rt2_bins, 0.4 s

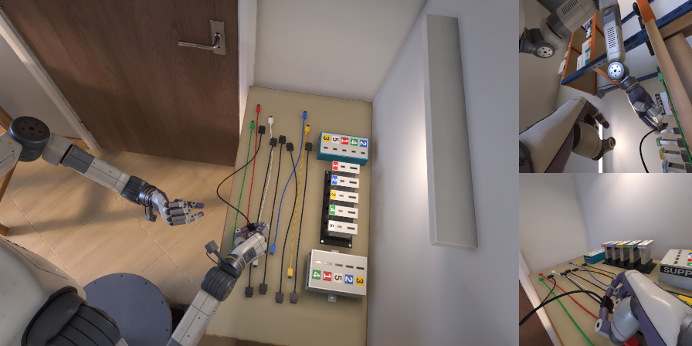R 508 -329 838, 65 42 -64, 69 -68 25, 10, tips 18 31 106, 19 66 107, 6 45 62, -10 43 56, -22 41 51. L 450 -189 917, 59 -81 6, 72 49 -49, 8, tips 15 -31 125, 15 -64 126, 6 -44 74, -10 -40 66, -22 -39 60. Base. Camera 207 -480 2000, 37 17 -91, 50 -86 4

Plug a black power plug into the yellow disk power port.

0 145 142 139 183 162 114 255 128 128 128 128 128 128 128 128 128 128 128 128 128 128 128 143 113 117 151 134 130 234 128 128 128 128 128 128 128 128 128 128 128 128 128 128 128 128 128 128
